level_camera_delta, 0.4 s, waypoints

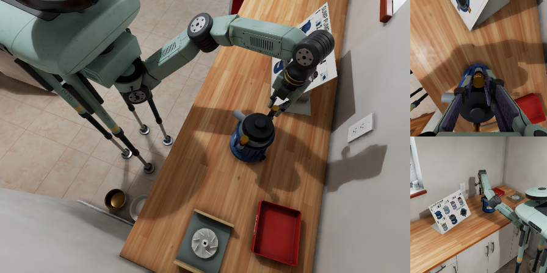R 262 580 376, 0 100 0, 73 0 -69, 25. Base. Camera 798, 2 91 41, 100 -2 0

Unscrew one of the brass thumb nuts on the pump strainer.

R499500500500395500510 B500500500
